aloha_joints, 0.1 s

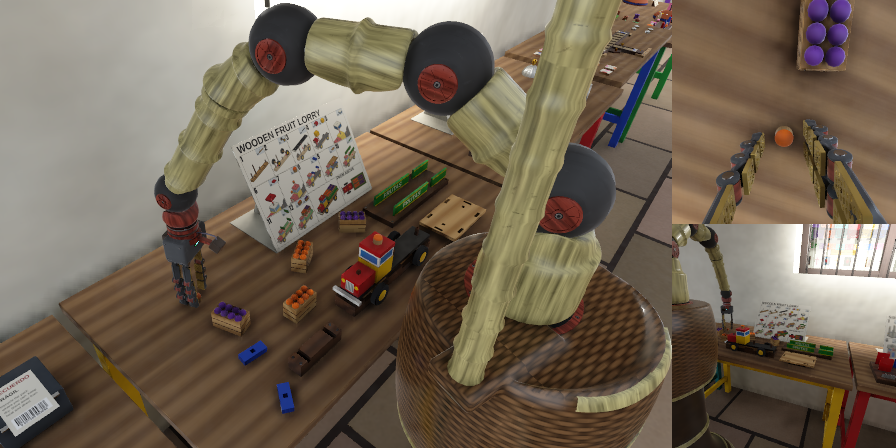R joints -34 53 28 67 0 32 -6, 589 373 35, 0 0 -100, -63 78 0, 44. Torso joints 384. Base. Camera -237 570 871, 64 -46 -62, -55 -83 4
[-0.586, 0.928, 0.483, 1.164, 0.006, 0.557, -0.098, 0.34, 0.384, 0.000, 0.000, 0.000]

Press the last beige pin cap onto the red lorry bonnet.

[-0.586, 0.947, 0.484, 1.151, 0.005, 0.551, -0.098, 0.07, 0.384, 0.000, 0.000, 0.000]
